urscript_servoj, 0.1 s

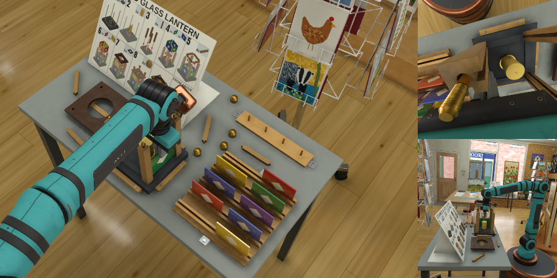R joints -11 -8 112 0 76 12, 557 98 98, 0 0 -100, 2 100 0, 3. Camera 78 -397 1172, 46 32 -83, 62 -78 4
servoj([-0.1957, -0.1445, 1.9509, -0.0035, 1.3303, 0.2142])
rq_move(248)

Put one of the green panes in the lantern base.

servoj([-0.1954, -0.1442, 1.9539, -0.0031, 1.3270, 0.2141])
rq_move(218)
